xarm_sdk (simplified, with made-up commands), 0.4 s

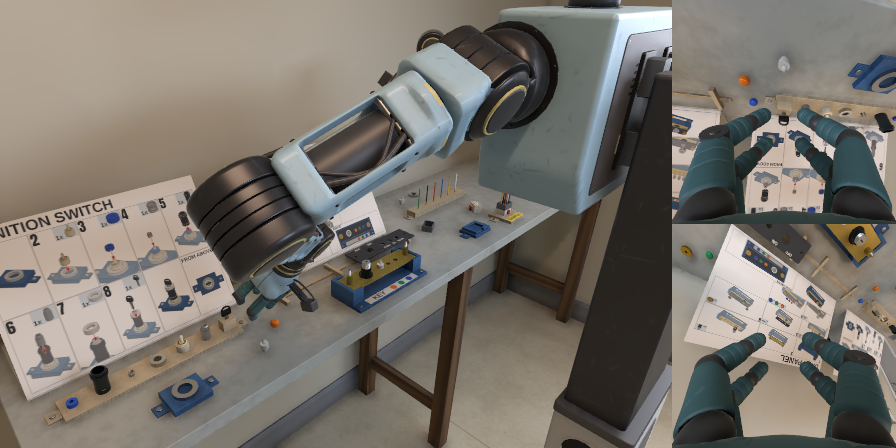R 542 -129 1161, 45 31 -84, -57 82 0, 37, tips 19 -26 131, 19 27 131, -19 26 131, -19 -26 131. L 425 304 932, 57 10 -82, -18 98 -1, 26, tips 19 21 131, 19 -21 131, -19 -21 131, -19 21 131. Base. Camera -215 706 1454, 65 -62 -44, -68 -73 1
right.set_servo_cartesian([542.4, -128.9, 1160.9, 179.9, 33.1, -145.1])
right.set_gripper_position(280)
right.move_thumb(18.5, -26.2, 130.7)
right.move_index(18.6, 26.8, 131.1)
right.move_middle(-18.6, 25.8, 130.7)
right.move_ring(-18.6, -26.3, 131.1)
left.set_servo_cartesian([425.2, 303.5, 931.7, -179.5, 35.2, -169.4])
left.set_gripper_position(198)
left.move_thumb(18.9, 21.1, 131.3)
left.move_index(18.6, -21.2, 131.1)
left.move_middle(-18.6, -20.6, 131.5)
left.move_ring(-18.6, 20.8, 131.3)
base.move(0.0, 0.0, 0.0)

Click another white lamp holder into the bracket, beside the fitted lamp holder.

right.set_servo_cartesian([542.2, -128.9, 1160.9, 179.9, 33.1, -145.1])
right.set_gripper_position(281)
right.move_thumb(18.5, -26.6, 130.7)
right.move_index(18.6, 26.9, 131.0)
right.move_middle(-18.6, 25.8, 130.8)
right.move_ring(-18.6, -25.8, 130.7)
left.set_servo_cartesian([424.8, 302.0, 907.9, -179.6, 35.1, -169.5])
left.move_index(18.6, -21.3, 131.0)
left.move_middle(-18.6, -20.7, 131.4)
left.move_ring(-18.6, 20.8, 131.2)
